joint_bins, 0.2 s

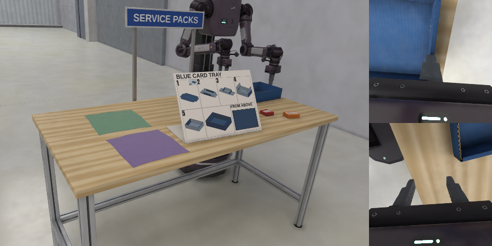R joints -9 18 -21 122 41 -111 -95, 359 -203 117, 0 0 -100, 99 -17 0, 60. L joints 20 -7 -9 79 -23 -100 -146, 528 91 84, 0 0 -100, 0 100 0, 0. Torso joints 845. Base. Camera 1780 -1539 533, -75 55 -37, 57 82 7

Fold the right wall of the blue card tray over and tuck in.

128 128 128 128 128 128 128 138 128 127 129 131 128 125 128 0 128 128 128 128
